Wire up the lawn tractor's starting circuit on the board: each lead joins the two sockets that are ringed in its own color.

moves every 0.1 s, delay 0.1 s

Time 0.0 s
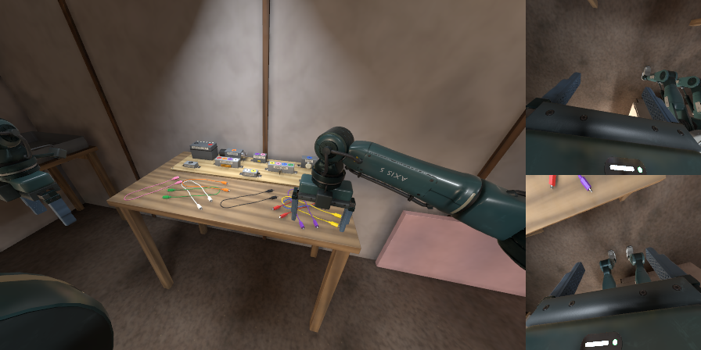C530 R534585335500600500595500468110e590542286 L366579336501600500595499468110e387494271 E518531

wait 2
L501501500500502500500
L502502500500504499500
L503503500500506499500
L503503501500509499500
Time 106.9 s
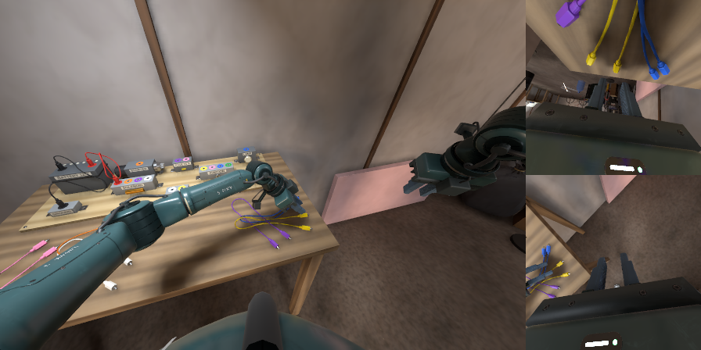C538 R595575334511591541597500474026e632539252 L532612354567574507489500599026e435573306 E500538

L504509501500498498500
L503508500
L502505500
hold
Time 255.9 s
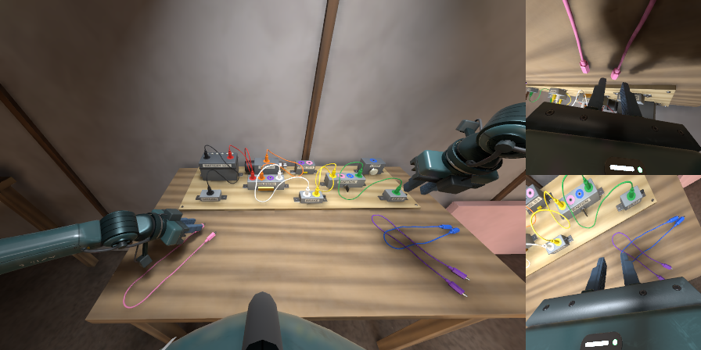C538 R595574334511590542597501474026e632536251 L446617341542571557420500560026e370552263 E500538

L501510502
L500509500
L500506500
L500505500
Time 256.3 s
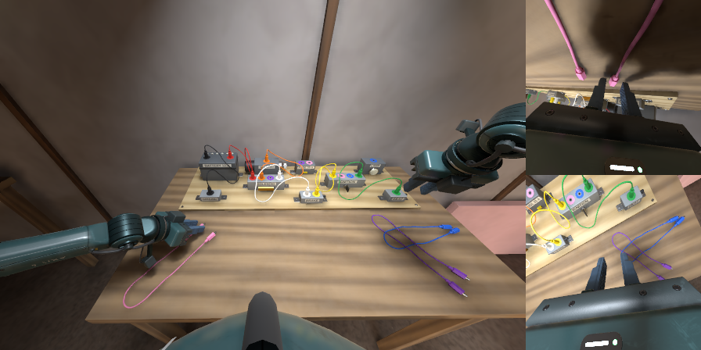C538 R595574334511590542597501474026e632536251 L446621342542571557420500560026e371554265 E500538

hold
hold
L500501500500500500474
hold
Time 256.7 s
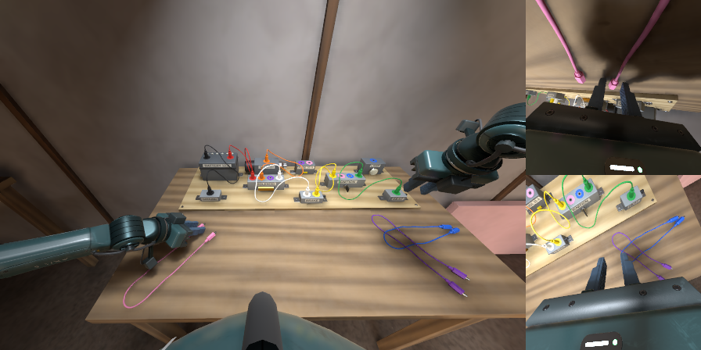C538 R595574334511590542597501474026e632536251 L446622342542570557420500560026e371555265 E500538

hold
hold
hold
hold
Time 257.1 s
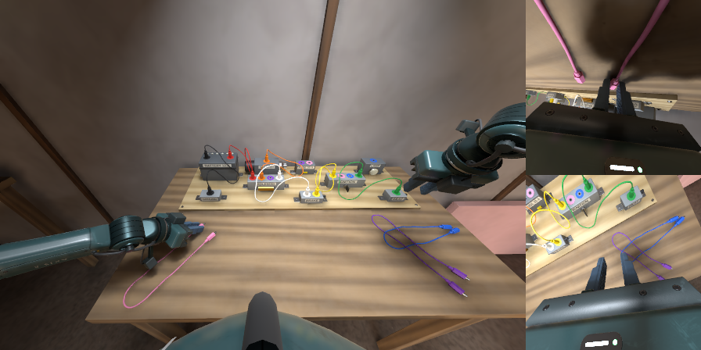C538 R595574334511590542597501474026e632536251 L446622342542570557420500560013e371555265 E500538

L503489501498502501500
L505477503497505502500
L507470504496510504500
L509470502494514505500
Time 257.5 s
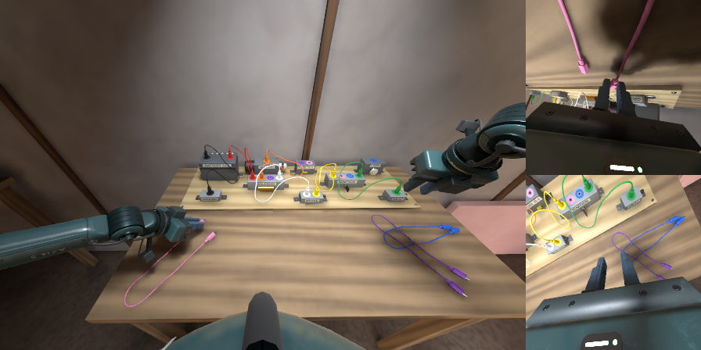C538 R595574334511590542597501474026e632536251 L447616343544573553423500564013e371553266 E500538

L512471500494516506500
L514471498494517507500
L516472496494517508500
L518473495494517508500
